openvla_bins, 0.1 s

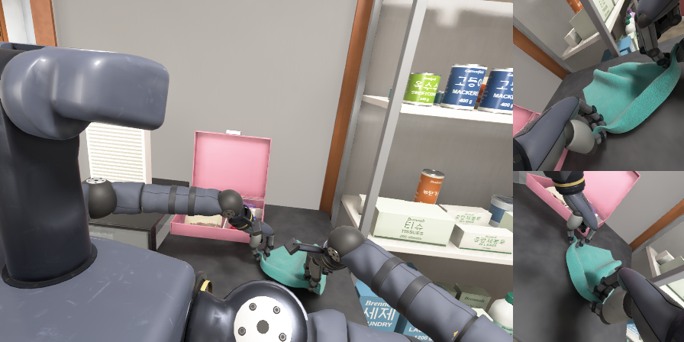R 139 284 715, -10 93 36, -1 -36 93, 1, tips 18 40 123, 23 57 125, 6 54 124, -10 43 56, -22 41 51. L 11 254 847, -6 93 35, -81 16 -57, 1, tips 16 -39 123, 24 -56 125, 6 -56 124, -10 -43 56, -22 -42 51. Base. Camera 545, 9 -94 -33

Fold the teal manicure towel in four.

128 123 127 128 128 128 0 128 128 128 128 128 128 128 128 128 128 128 128 128 128 128 128 120 126 128 126 127 0 128 128 128 128 128 128 128 128 128 128 128 128 128 128 128 128 128 128
